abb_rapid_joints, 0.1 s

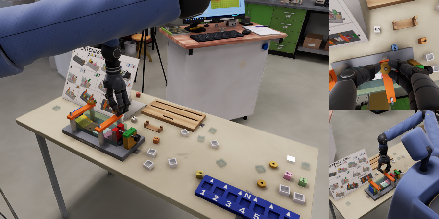R joints 108 43 -120 122 -70 2 -87, 625 -241 135, -2 -3 -100, -29 -96 3, 18, tips 0 -20 176, 15 19 177, -15 21 178. Torso joints 785. Base. Camera -103 -865 727, 75 40 -53, 48 -88 2
MoveAbsJ [107.9,43.4,-120.5,122.3,-70.0,2.0,-87.5], vmax, fine, tool0;
g_MoveTo 17.7;
Set_thumb [0.0,-20.3,175.8];
Set_index [15.2,18.6,177.4];
Set_middle [-15.2,21.3,177.9];
Set_torso [785.1];
Set_base [0.0,0.0,0.0];

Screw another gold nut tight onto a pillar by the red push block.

MoveAbsJ [107.2,44.1,-119.4,121.8,-70.4,2.7,-64.3], vmax, fine, tool0;
g_MoveTo 2.7;
Set_thumb [0.0,1.7,165.8];
Set_index [15.2,-0.5,170.0];
Set_middle [-15.2,2.2,170.4];
Set_base [0.0,0.1,0.0];
